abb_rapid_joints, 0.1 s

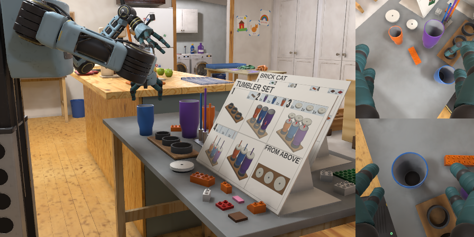R joints 66 9 -83 97 -116 55 -86, 392 195 178, 8 64 -76, 99 -13 -1, 90, tips 19 -53 131, 19 53 131, -19 53 131, -19 -53 131. L joints 8 56 27 122 -94 92 -103, 457 335 358, 56 -43 -71, -61 -80 0, 112, tips 19 66 131, 19 -66 131, -19 -66 131, -19 66 131. Torso joints 730. Base. Camera 272 -1247 386, 16 96 -21, 99 -17 -1
T_ROB_R: MoveAbsJ [65.7,8.5,-82.8,96.6,-115.5,55.5,-86.2], vmax, fine, tool0;
T_ROB_R: g_MoveTo 90.0;
T_ROB_R: Set_thumb [18.6,-53.3,131.0];
T_ROB_R: Set_index [18.6,52.9,131.0];
T_ROB_R: Set_middle [-18.6,52.9,131.0];
T_ROB_R: Set_ring [-18.6,-52.9,131.0];
T_ROB_L: MoveAbsJ [8.5,56.5,27.1,121.8,-93.7,92.3,-102.7], vmax, fine, tool0;
T_ROB_L: g_MoveTo 111.7;
T_ROB_L: Set_thumb [18.6,66.1,131.0];
T_ROB_L: Set_index [18.6,-66.1,131.0];
T_ROB_L: Set_middle [-18.6,-66.1,131.0];
T_ROB_L: Set_ring [-18.6,66.2,131.0];
Set_torso [730.3];
Set_base [0.0,0.0,0.0];

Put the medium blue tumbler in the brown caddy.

T_ROB_R: MoveAbsJ [65.5,6.5,-83.8,95.1,-115.8,55.0,-87.3], vmax, fine, tool0;
T_ROB_R: g_MoveTo 90.2;
T_ROB_R: Set_thumb [18.6,-52.9,130.5];
T_ROB_R: Set_index [18.6,53.3,130.9];
T_ROB_R: Set_middle [-18.6,53.3,130.9];
T_ROB_R: Set_ring [-18.6,-53.2,130.9];
T_ROB_L: MoveAbsJ [8.5,56.5,27.0,121.8,-93.7,92.3,-102.7], vmax, fine, tool0;
